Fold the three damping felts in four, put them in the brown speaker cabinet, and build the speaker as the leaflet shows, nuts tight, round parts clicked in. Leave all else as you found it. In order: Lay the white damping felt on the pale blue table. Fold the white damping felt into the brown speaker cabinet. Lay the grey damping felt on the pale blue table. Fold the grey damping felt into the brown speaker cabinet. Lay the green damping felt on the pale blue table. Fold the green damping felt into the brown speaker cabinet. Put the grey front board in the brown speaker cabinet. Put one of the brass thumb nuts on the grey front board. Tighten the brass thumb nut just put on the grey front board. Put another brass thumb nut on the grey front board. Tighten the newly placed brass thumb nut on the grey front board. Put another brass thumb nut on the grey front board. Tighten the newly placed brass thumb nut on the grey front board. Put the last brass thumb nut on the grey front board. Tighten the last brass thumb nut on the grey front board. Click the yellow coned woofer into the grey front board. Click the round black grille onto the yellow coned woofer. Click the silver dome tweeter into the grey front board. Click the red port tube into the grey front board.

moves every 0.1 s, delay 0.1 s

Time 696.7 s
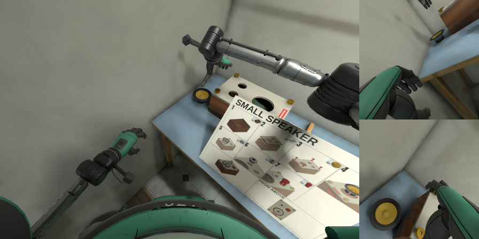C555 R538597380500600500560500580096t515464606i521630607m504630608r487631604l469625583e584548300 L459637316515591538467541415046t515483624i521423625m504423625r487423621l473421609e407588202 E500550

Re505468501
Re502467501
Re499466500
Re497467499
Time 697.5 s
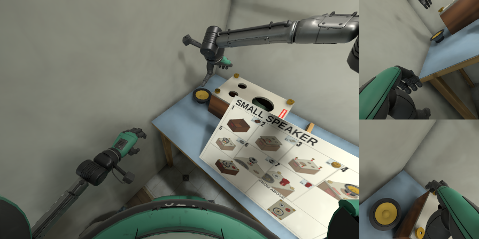C555 R539597380500600500560500580096t515464606i521630607m504630608r487631604l469625583e579522302 L459637316515591538467541415046t515483624i521423625m504423625r487423621l473421609e407588202 E500550

R499500499e491480497
hold
hold
hold
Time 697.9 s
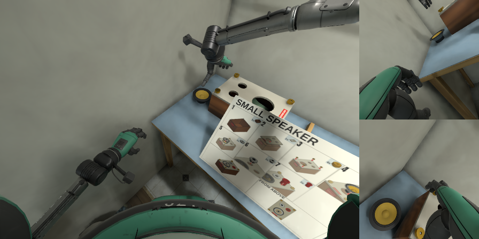C555 R539597380500600500560500580096t515464606i521630607m504630608r487631604l469625583e574513301 L460637316515591538467541415046t515483624i521423625m504423625r487423621l473421609e407588202 E500550

hold
R497501502500498500500t500503503i500497503m500497503r500497503l501497504
R495501505500496500500t500509508i500491508m500491508r500491508l502492509e506507501
R492502509500493499500t500512510i500488510m500489510r500488510l502490511e506512502
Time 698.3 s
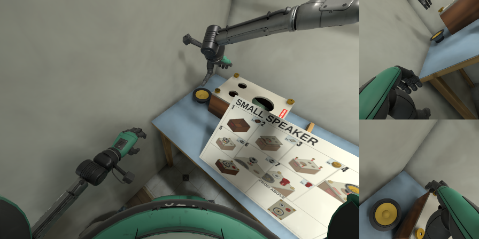C555 R538597381500600500558500581096t515465608i521628608m504629610r487629606l470623585e574513301 L459637316515591538467541415046t515483624i521423625m504423625r487423621l473421609e406588202 E500550

R491503513500491499500i500494504m500495504r500495504l501496504e507517503
R489505515500489500500t500502501i500498501m500499500r500495503l501497503e504520504
R489505517500489500500t500494496i500498502m500497502
R490504516501489500500t500498499r500497502
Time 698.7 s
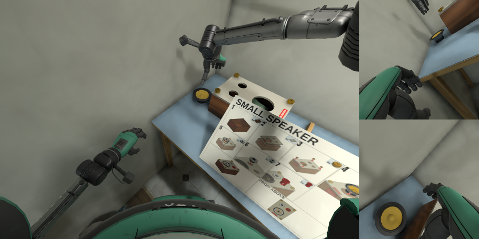C555 R535598386500600500547500588096t515474615i521620615m504621616r487620613l472615594e574520303 L459637316515591538467541415046t515483624i521423625m504423625r487423621l473421609e406589202 E500550

R491510511500489500500t500501501
R493513507500489500500t500503502
R496517503500489500500t500504502
R498520500500491500500t500507503i500495502m500497501
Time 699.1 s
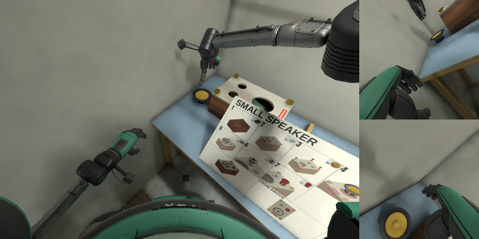C555 R532603391501600499532500595096t515475616i521617618m504618619r488618615l472615594e572525304 L459637316515591538467541415046t515483624i521423625m504423625r487423621l473421609e407588203 E500550

R500521500501493500500t500502501i501499500m500499500
R499522499501496500500
R499521499m500501500
R498520499500499500500m500501500
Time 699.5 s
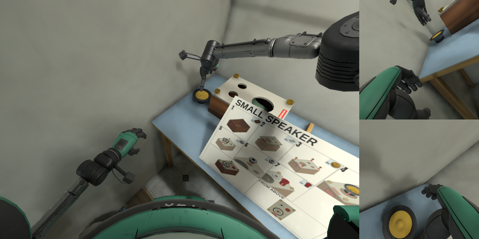C555 R532611391501600500524500597096t515478617i521616618m504616619r488618615l472615594e572530305 L459637316515591538467541415046t515483624i521423625m504423625r487423621l473421609e406588203 E500550

R499519499
R499515499t500499500
R499510499e505508499
Re507507499
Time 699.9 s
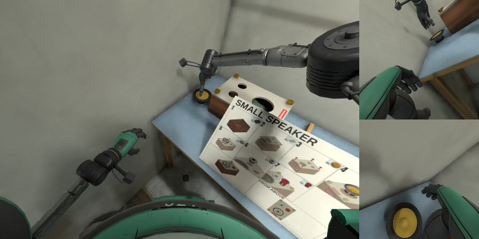C555 R532618391501600500523500597096t515477617i521616618m504617619r488618615l472615594e571534305 L459637316515591538467541415046t515483624i521423625m504423625r487423621l473421609e406588202 E500550

hold
hold
hold
hold
Re500492500
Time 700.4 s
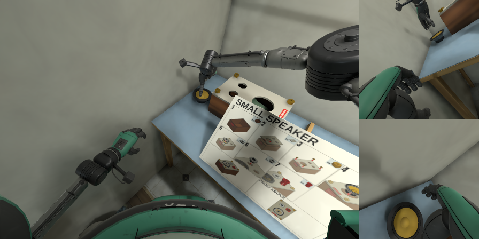C555 R531618391500600500523500597096t515477617i521616618m504617619r488618615l472615594e572536305 L459637316515591538467541415046t515483624i521423625m504423625r487423621l473421609e406588202 E500550

Re495486501
R499500500e492483501
Re491482500
Re491484500
